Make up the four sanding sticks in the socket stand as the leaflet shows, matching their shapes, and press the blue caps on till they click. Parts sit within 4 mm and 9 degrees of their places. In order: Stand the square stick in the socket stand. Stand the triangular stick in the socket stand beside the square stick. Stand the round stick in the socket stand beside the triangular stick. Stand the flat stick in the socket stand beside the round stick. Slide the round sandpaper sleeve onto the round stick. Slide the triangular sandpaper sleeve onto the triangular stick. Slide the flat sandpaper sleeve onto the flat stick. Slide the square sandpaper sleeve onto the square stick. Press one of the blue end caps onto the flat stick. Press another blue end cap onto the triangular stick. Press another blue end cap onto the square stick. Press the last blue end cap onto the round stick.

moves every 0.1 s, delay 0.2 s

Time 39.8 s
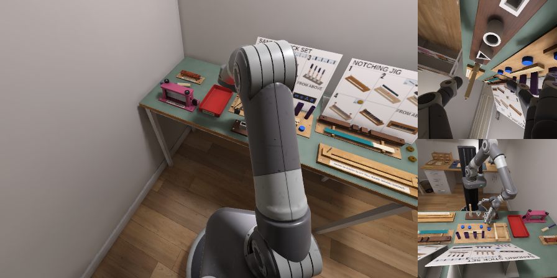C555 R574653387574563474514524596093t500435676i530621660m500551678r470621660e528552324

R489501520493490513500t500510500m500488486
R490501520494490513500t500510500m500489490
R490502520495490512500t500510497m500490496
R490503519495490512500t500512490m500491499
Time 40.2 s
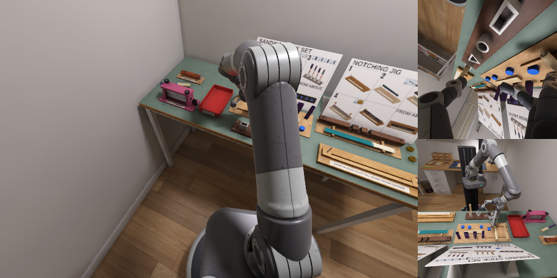C555 R569653397564573476494535593066t500445676i530621660m500534663r470621660e532554327

R490502519495490512500t500512486m500494500
R491502519496490513500t500512485
R491503519497490513500t500510490
R491502519497489512500t500508495
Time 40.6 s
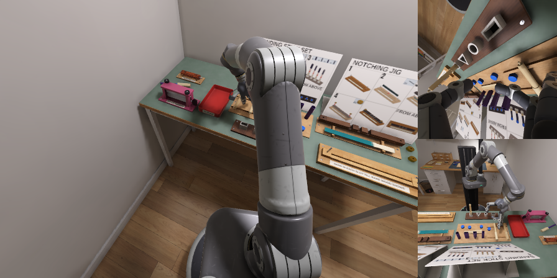C555 R564654405553582479473540588041t500460665i530621660m500524660r470621660e536557330

R490502519498489512500t500506499
R490503519499489513500t500505501
R491504519499488513500t500504501
R490504520499488512500t500504499i500502498m500496498r500502498
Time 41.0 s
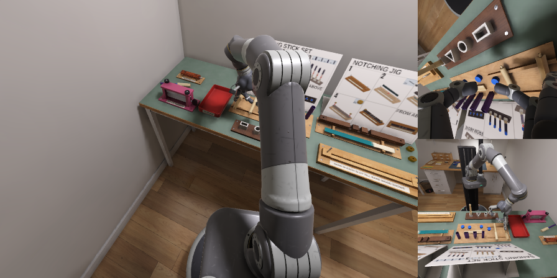C555 R559656414540590483452536580030t500470657i530621660m500524660r470621660e541560333

R489504520500489512500t500502500i500503497m500500499r500503497
R490504521502489512500i500505496m500501500r500505496
R490505521502488513500m500502501
R490506522502488512500t500501500i500504497r500504497
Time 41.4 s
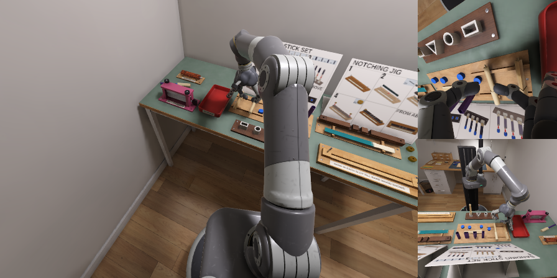C555 R554658423525596488432526569025t500473658i530621661m500522659r470621661e546565336

R489508523503489511500i500501499r500501499
R489508522504490510500
R491508519504491509500
R492509516504493507500
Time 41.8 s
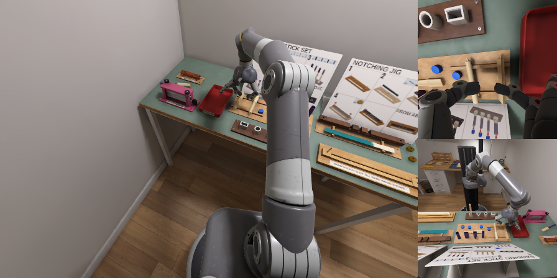C555 R549661433509599494418511556026t500474658i530625657m500524660r470624657e550571340

R493510513504495506500i500502498r500502498
R495510509503496505500
R499510505502496503500
R499509502502497503500
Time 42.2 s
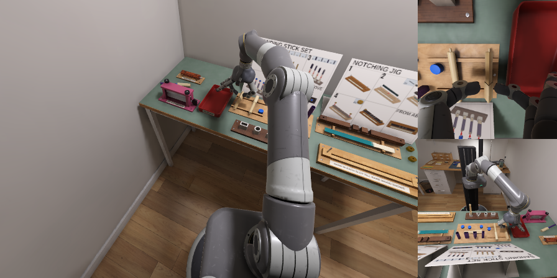C555 R546665440499600500412499547026t500474658i530623659m500524660r470623659e554577343

R499507501
R501504500501499501500r500503497
Ri500503497
hold
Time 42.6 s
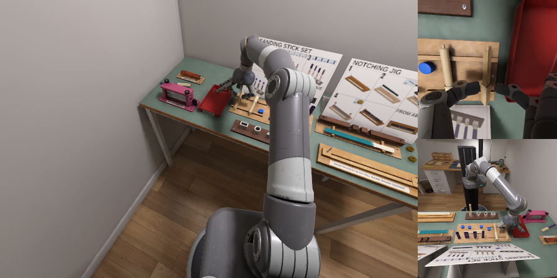C555 R545669441496600502410496544026t500474658i530623659m500524660r470623659e555579344

hold
hold
R500498499502500504500
R501497499504500508500
R503498499505500509500
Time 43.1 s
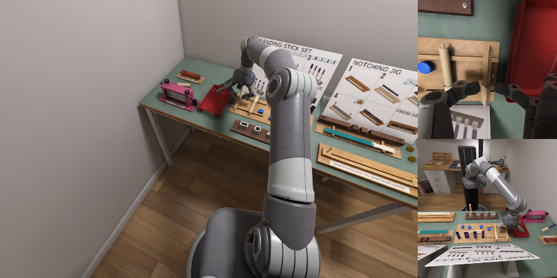C555 R545669441495600502410495543026t500474658i530622659m500524660r470622659e556579343

R502502499505500509500
hold
R500500500501500502500
hold
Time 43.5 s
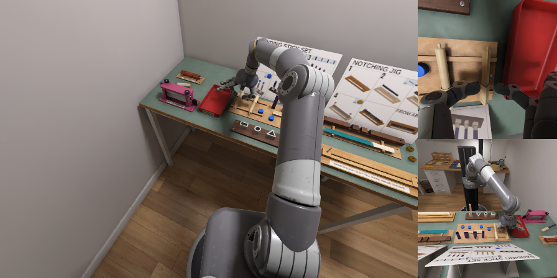C555 R545669441483598509411481542026t500474658i530622659m500524660r470622659e564574340

hold
hold
hold
R500506500
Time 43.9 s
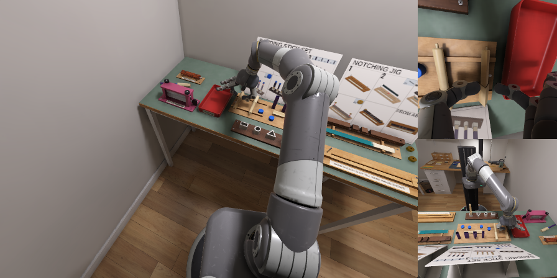C555 R545669441481598510412479542026t500474658i530622659m500524660r470622659e565574339

R500511500
R500513500
R500512500
R500511499
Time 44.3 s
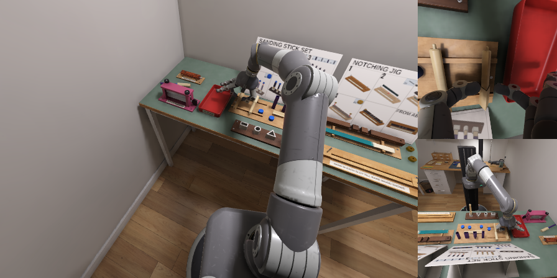C555 R545673441481598509412479542026t500474658i530622659m500524660r470622659e565576340

R500509499
R500508500
R500507500t500504500i500502498m500496500r500502498
R500504500t500505500m500495500
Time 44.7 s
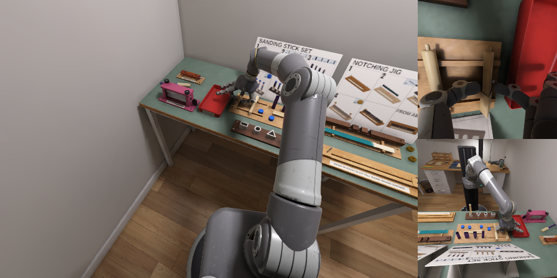C555 R545677441481598510412479542026t500474658i530622659m500523660r470622659e566577341

Rm500495500
Rt500504500i500503497m500495500
Rt500503500m500495500
Rt500503500m500495500
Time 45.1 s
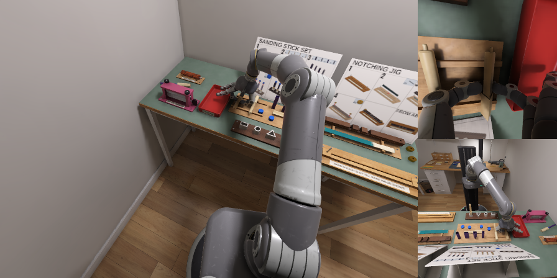C555 R545678441482598510412479542017t500478658i530621660m500518660r470621660e566578341

Rt500499500m500499500
Rt500501499i500503498m500497498r500502498
Rt500503498i500499501m500495497r500499501
Rt500504497i500494505m500493496r500494504
Ri500492506r500492506
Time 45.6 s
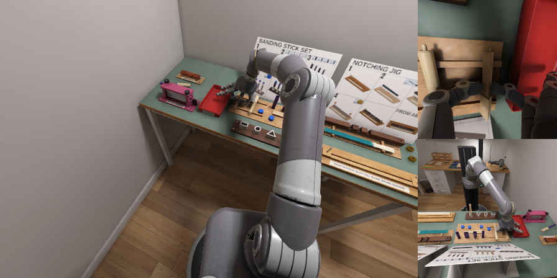C555 R545678441482598510412479542013t500479658i530622660m500515660r470621661e566578341

Rt500504498i500491507m500493497r500492506
R500499500i500493505r500492505
R500494500i500492505r500492505
R500487500i500494504m500493497r500492505
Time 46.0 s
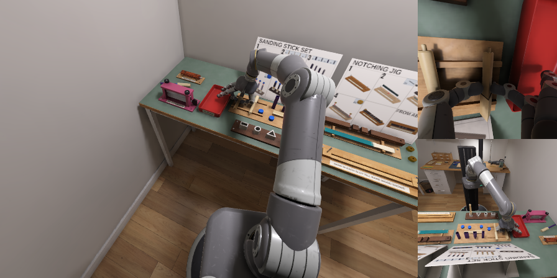C555 R545678441482598510412479542011t500480657i530612667m500515659r470611668e566578341

R500480500498497497500t500503500i500495503m500496499r500492504
R501476498496493494500r500496502
R503473493494486490500i500501499r500500499
R507471486491481485500t500503499r500504498
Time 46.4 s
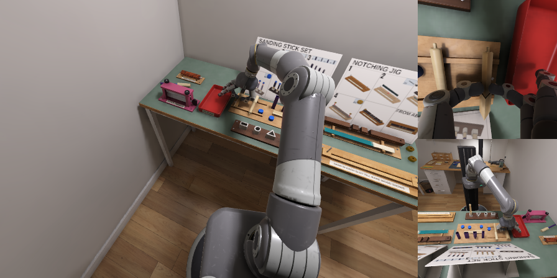C555 R545671441484598507410483540007t500481657i530606671m500512659r470602673e564576341

R509473481489478483500m500496499r500505497
R509478478488477482500
R511483477487477482500
R511486477487477482500
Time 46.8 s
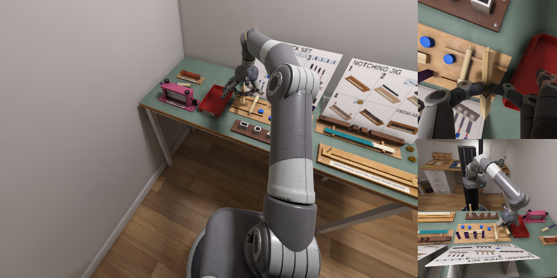C555 R550659432509599491401510507007t500482657i530607670m500512660r470606670e552574341

R510488477486477482500
R510489476485478482500
R511490475485478482500
R511491475485478482500e481488492
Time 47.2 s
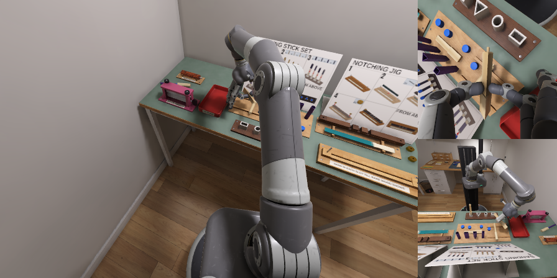C555 R555653423536592481408530474007t500482657i530607670m500512660r470607670e545571340

R511492475484479481500
R512494475484480481500
R512494474483480482500
R513494472483480481500
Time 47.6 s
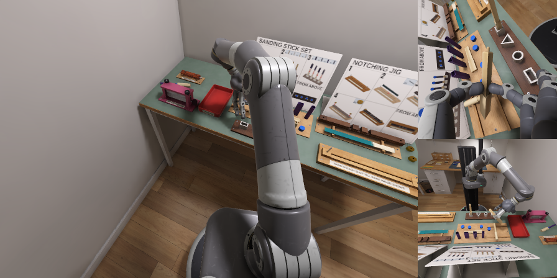C555 R560649412565573479433542439007t500482657i530607670m500512660r470607670e536566336

R514495471482482481500
R514496470482483481500
R516496469482483480500
R518497466481484479500
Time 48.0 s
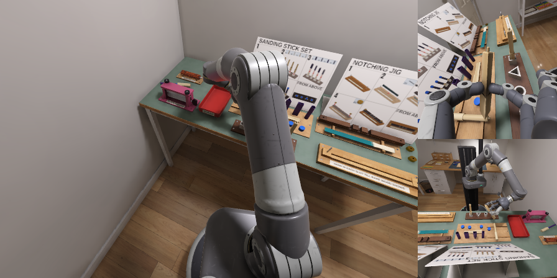C555 R567646398589544487470535411007t500482657i530607670m500512660r470607670e526558329

R519498464482486480500e486496492
R519501464483488481500e488499495
R517505468486491484500t500503499m500495497r500501500
R513509475489494488500
